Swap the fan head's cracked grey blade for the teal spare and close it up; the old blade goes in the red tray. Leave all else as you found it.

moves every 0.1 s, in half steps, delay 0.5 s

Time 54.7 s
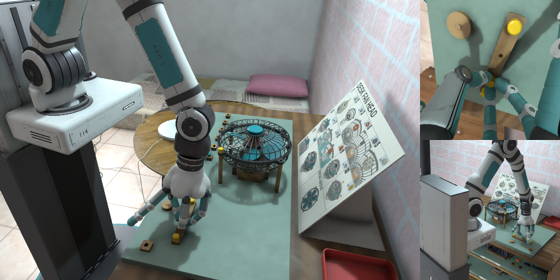C531 R484631373485598486564499423008t500490644i612463630m508510645r493511645l389464631e445485409

Rt500508495m495493495r505493495
Rt500499500m501500500r500501500
hold
Rt500500499m501501500r500501500
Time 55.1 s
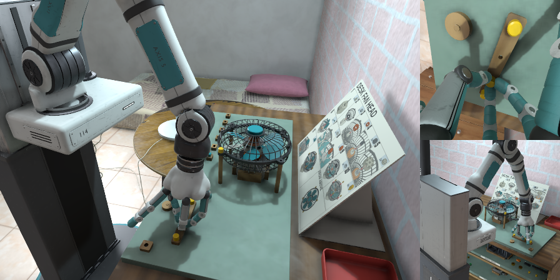C531 R484632373485598486564499423008t500490644i612463630m508510645r493511645l389464631e446485409

Rt500500499
Rt500498499m502503500r499502499
R499500499t500494500m504506501r496505500
Rt500492501i501500500m505508501r496505500l499500499
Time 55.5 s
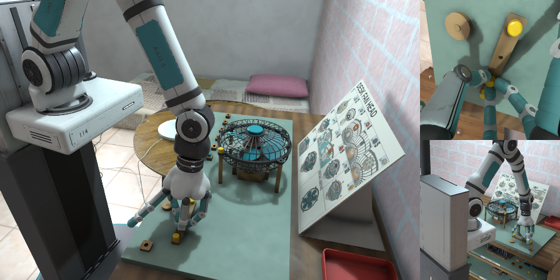C531 R484632373485598486564499423011t500488645i612463630m508511645r492512646l389464631e446485409

Rt500494502m503505502r497504501
hold
Rt500498501m500500501l498499498
Rt500499501l497499497
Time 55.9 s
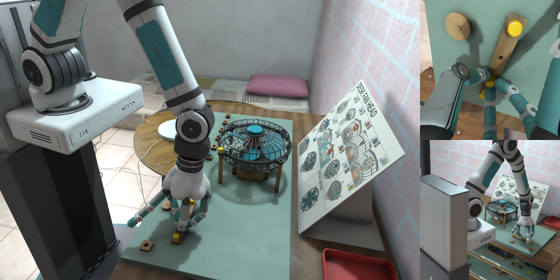C531 R484632373485598486564499423017t500485644i612463630m510513645r490514645l389464631e446485409

hold
Rl498499498
R497494500t500502500m499499500r500499500
R497472500t500504498m498497498r501498499l499499499
R499444501t500515492i497501503m492489493r507489494l502500501
R499416501t500501500i500500499m499498500r501498500l500500499
R501398507501502499500t500505498i499500501m497496498r503496498l500501500
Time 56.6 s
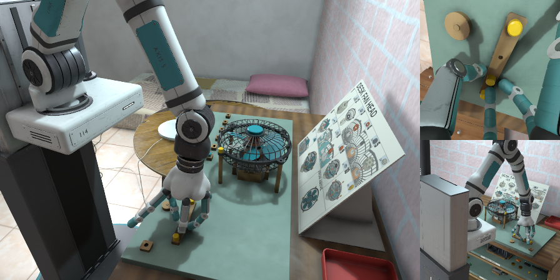C531 R484632373485598486564499423028t500478647i613463629m513518647r488518646l388464631e446485409

R509398525503508494500t500513492i497501502m492490493r508490493l504502504
R519410545505514488500t500498501i502499498m501501501r499501501l499500499
R529438571508522479500t500504498i500500499m497496498r503496498l503500502
R538466590513528475500t500488507i503499497m505508505r496508505l497499497
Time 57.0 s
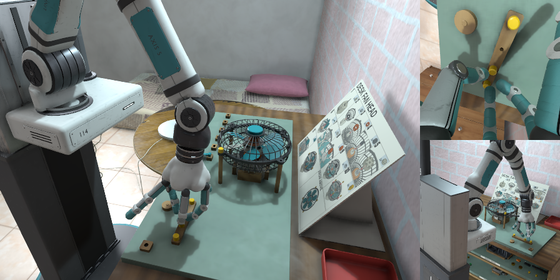C531 R484621373485598486564499423011t500488642i612464630m508511643r491511643l389464631e438480413

R542484597514530474500
R543494599514530474500
R542498597517530474500
R539500591518530475500
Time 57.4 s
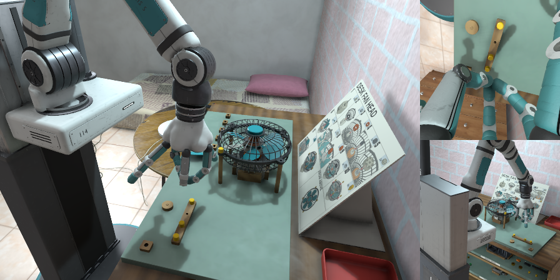C531 R489602384494599491555496417007t500489642i611464631m507509643r492509643l390464631e424472422

R529508568515522481500
R518514541511512488500
R506512516506506495500
R500504503
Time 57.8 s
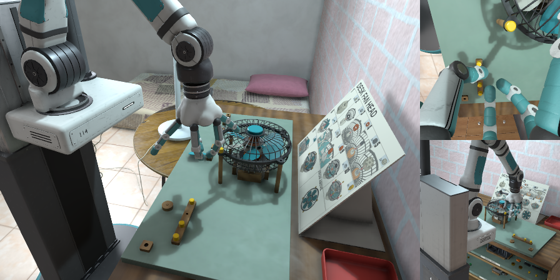C531 R499600406512599500534496406021t500482646i612463629m511515646r489515646l388464629e419470428

hold
hold
R509512498
R519524497500502500500
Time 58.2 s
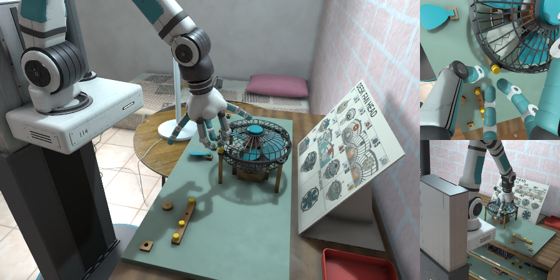C531 R504602416521598506522501403021t500481646i612463629m511515646r489515646l388464629e419470429

R519526497
R509520498
R501510499
hold
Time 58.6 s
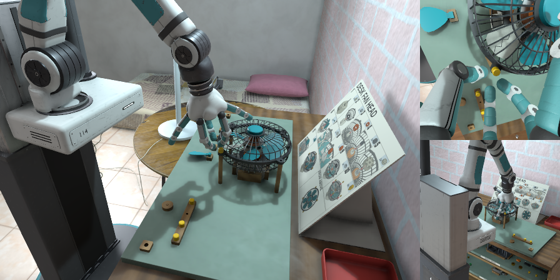C531 R505603416521597506522501403021t500481646i612463629m511515646r489515646l388464629e421471429

hold
hold
Rt500499501
R499500499
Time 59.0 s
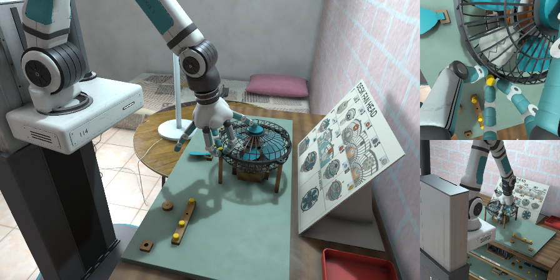C531 R508608416521598506522501402021t500482646i612463629m511515646r489515646l388464629e426472428

hold
Rt500498501
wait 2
Rt500503500m498498500r502498500
Rt500505500m497497500r502496500
Rr503496500
Rt500504500m497496500r503496500
Rt500503498i500500501m498497498r502497498l500500501
Rt500516489i496501503m491487490r509488490l503501503
Rt500525480i494502505m485480482r515480482l506502505
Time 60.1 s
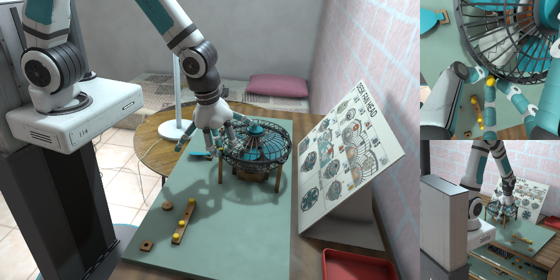C531 R508607416521597506522501402017t500484646i612463629m510514646r490514647l388464629e426472428

Rt500527478i492503507m484480481r515480481l506502505
Rt500531473i492503507m482476477r518476477l506502505
Rt500533469i491503508m481473473r520474473l506502505
Rt500533468m481471471r521473472l506502504
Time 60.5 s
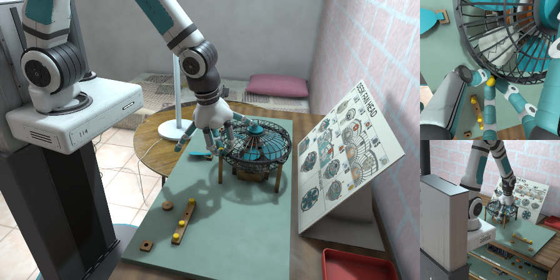C531 R508608416521598506522501402010t500488645i612463630m509511646r492510646l388464630e426472428

Rr521473471l506502504
Rt500533468m481471470l507502504
Ri501500500l489496491
Ri501500499
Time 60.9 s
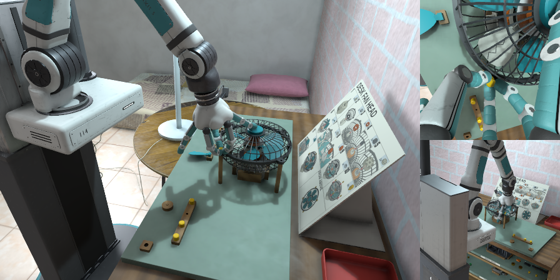C531 R508608416522597506522501402008t500490644i610464632m507511645r492510645l395466636e426472428

hold
Rm480471470
Ri497501503
Ri493502506
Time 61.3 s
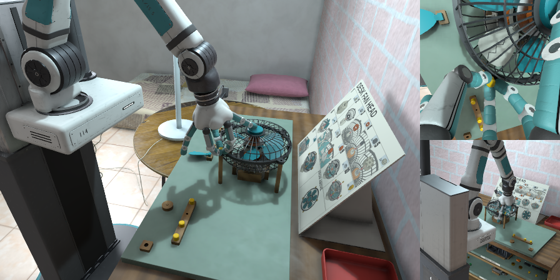C531 R508608416522597506522501402007t500491643i611464631m507511645r492510645l400468639e426472428

Ri489503509
hold
Ri499500501
hold
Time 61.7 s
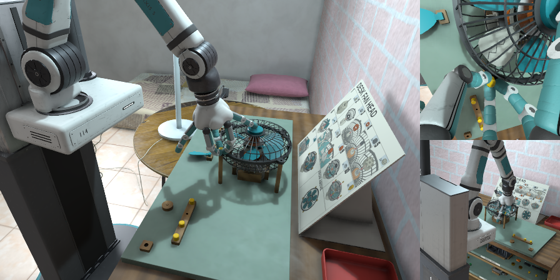C531 R508608416522597506522501402007t500491643i612464630m507511645r493510645l389464630e426472428

hold
R499494499500514500500i497501503
R497492500500528500500
R497490500500532500500i496502503
R497490500500528500500
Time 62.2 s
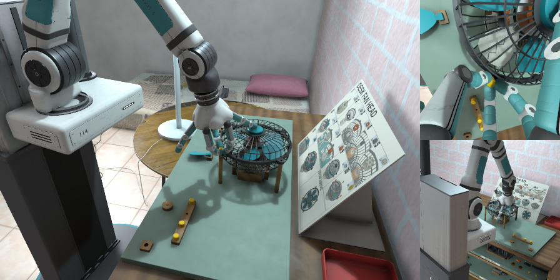C531 R508608416522597506522501402007t500491643i612464630m507511645r493510645l389464630e426472428

R499490499499504501500
R497492497499476501500
R497494497500464500500
R496494498500464500500
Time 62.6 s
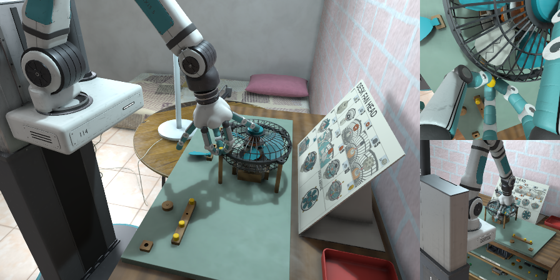C531 R508607416523597503505502400008t500491643i610464632m507511645r493510645l389464630e425472429

R497494497500464500500
R497494497500464500500
R497494497500472500500
R497494497500482500500i497500503
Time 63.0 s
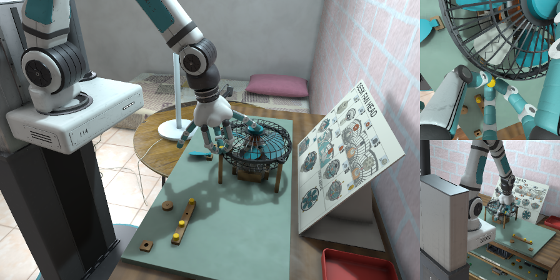C531 R508607416522597505516501401008t500491643i609465632m507511645r492510645l389464630e425472428

R497494500500504500500i492501507
R496494501500526500500i499500501
R496494501500536500500i504499497
R497494500500538500500i506503495
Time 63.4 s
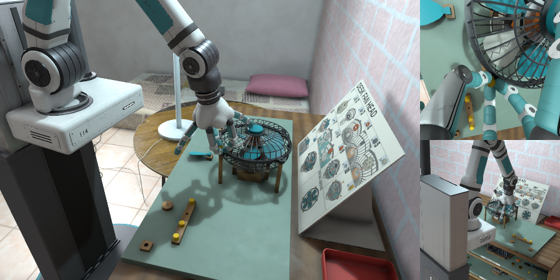C531 R508607416520597510540501408008t500491643i608465633m507511645r492510645l389464630e426473427

R497498500500536500500i506500495
R497500500500534500500
R497500500500528500500
R497498500500518500500
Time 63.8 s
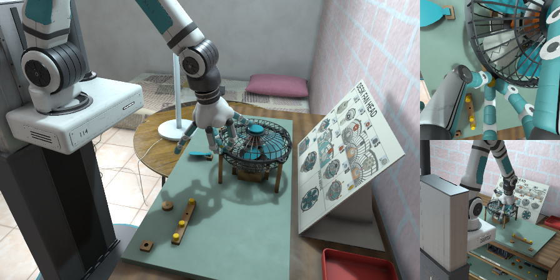C531 R508606416522597507523501403007t500491643i608464633m507511645r493510645l389464630e425472428

R497498500500498500500
R497498497500478500500
R497498497500470500500
R497498497500470500500
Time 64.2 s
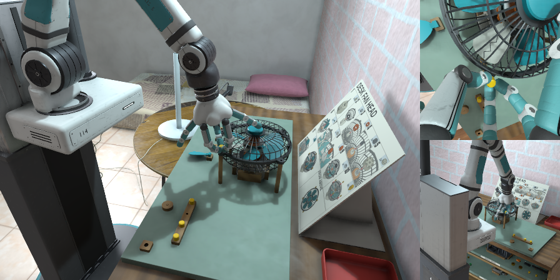C531 R508606416523597502502501400007t500491643i613464629m507511645r493510645l389464630e424472429

R497498497500482500500
R499498499500494500500
hold
hold
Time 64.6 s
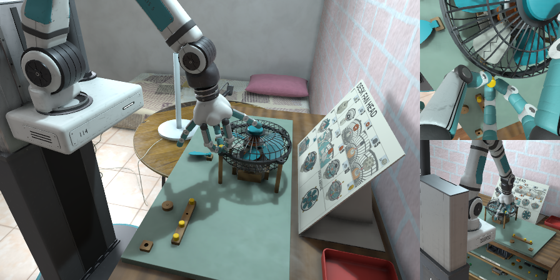C531 R508606416522597504513501401007t500491643i613464629m507511645r493510645l389464630e425472429

R492484491499490501500
R486476478497474503500
R479488462496454504500
R473506449495438507500
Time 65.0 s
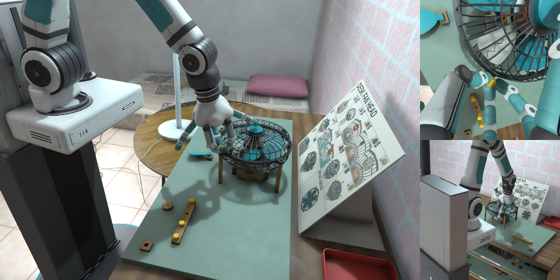C531 R508606416522597506521501402007t500491643i613464629m507511645r493510645l389464630e425472428

R469516445495430507500
R468516440497424506500
R466516439497422506500
R466518439498420504500
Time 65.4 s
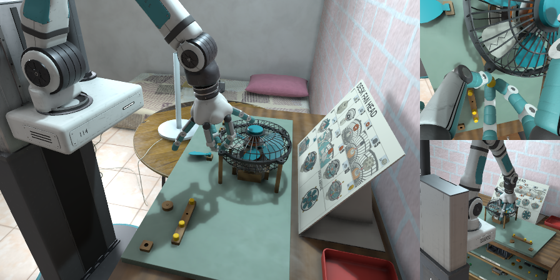C531 R506603411519598508540499408007t500491643i613464629m507511645r493510645l389464630e423472427

R466518439503418503500
R464518436506416503500
R464522436507416502500
R466546442507424499500
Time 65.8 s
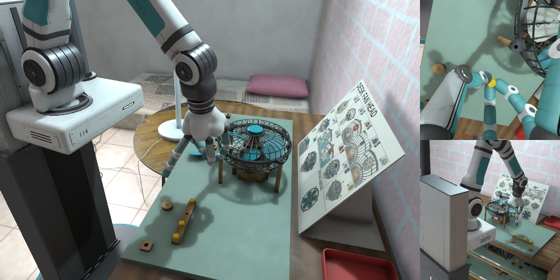C531 R499607399508599513583500444007t500491643i613464629m507511645r493510645l389464630e428474421

R471570450507434499500
R482570468506458500500
R492554488503484500500
R497530500
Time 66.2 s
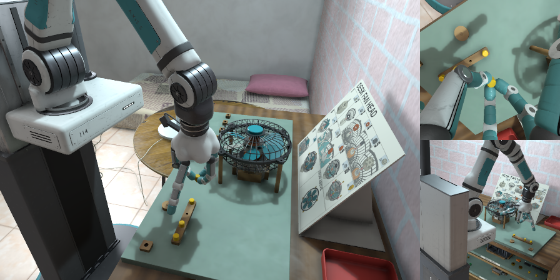C531 R491612385497598519600503505007t500491643i613464629m507511645r493510645l389464630e433478412

hold
hold
hold
hold
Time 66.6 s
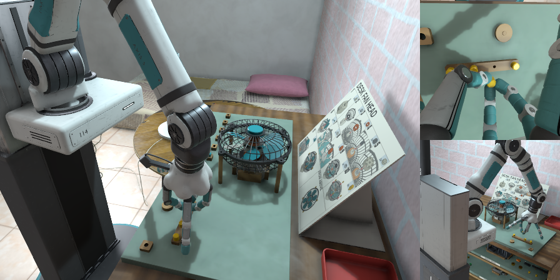C531 R487626377490597521593501537007t500491643i613464629m507511645r493510645l389464630e442485402

hold
hold
hold
R499498501
hold
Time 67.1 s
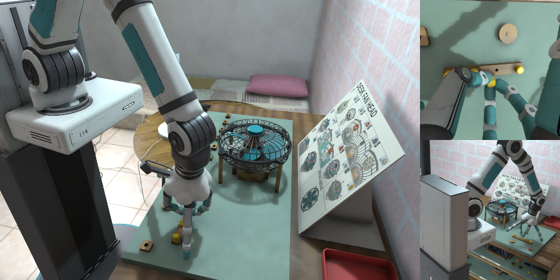C531 R487627378490597521593501537007t500491643i613464629m507511645r493510645l389464630e443486402

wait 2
R497506508497500497500
R493512517497500494500
R493512519497500494500
R495510515
R498508510499500499500
R498506504
R497506500
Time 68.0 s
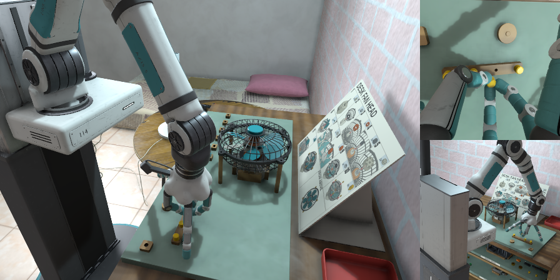C531 R487628379492598520593500537007t500491643i613464629m507511645r493510645l389464630e443485403

R497504500
R497504500
R497504500
R497502500
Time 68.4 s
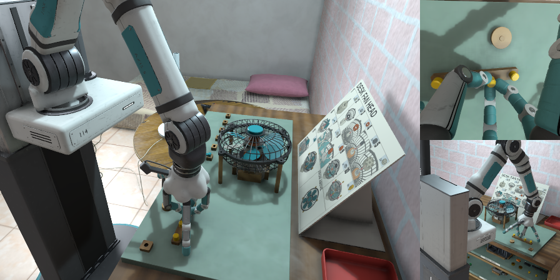C531 R487631382494598519593499537007t500491643i613464629m507511645r493510645l389464630e443485404

hold
hold
Rt500519486i499500501m488483487r511485487
Rt500501500i499500500m500499500r500499500
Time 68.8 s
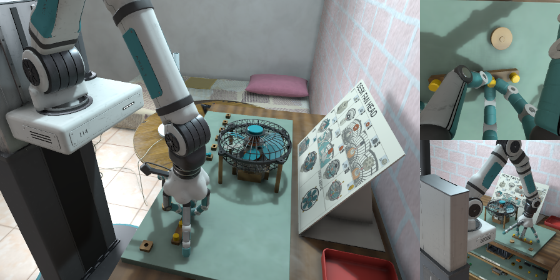C531 R487632382494598519593499537007t500491643i613464629m508511645r493510645l389464630e444486403

Rt500499500i500500499m500501500r500501500
Ri501500499m500501500r500501500
Rt500501498r499501500
Rt500501498m500501499
Rt500497499m502504499r496505501
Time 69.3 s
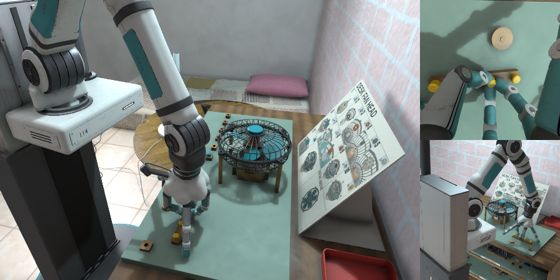C531 R487632382494598519593499537008t500490643i613464630m508511645r493510645l389464630e444486403

Rt500493501m504505500r494507502
Rt500491502i500499500r493508503l499500499
Rt500494503m502502502
Rm501501501r499502501
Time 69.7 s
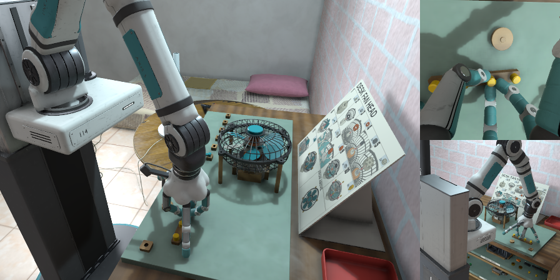C531 R486632382494598519593499537012t500487644i613464629m509513646r493511644l389464630e444486403

Rt500499501
Rr501499500
hold
hold
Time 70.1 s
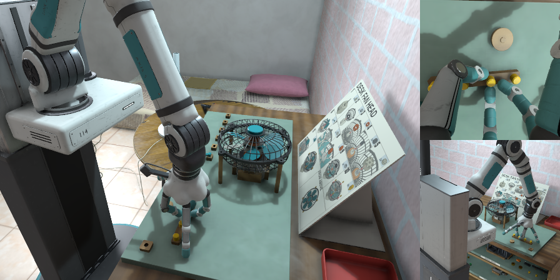C531 R486632382494598519593499537026t500480645i614464628m512517645r487517646l388464629e444486403

R500476503499504499500
R504454507494512500500
R513456518489530502500
R523470525486546502500
R523480525486544502500
R516486518489534499500
R507492510494518500500
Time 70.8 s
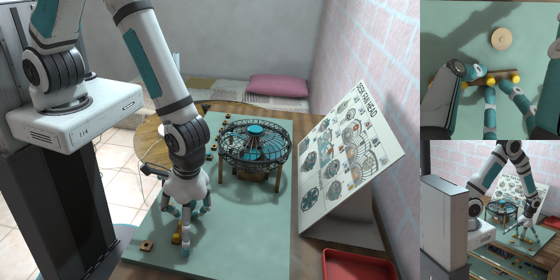C531 R487629382495598518594499535028t500478646i613463629m513518646r487518646l388464629e441483406

R500496503500506500500
hold
hold
hold
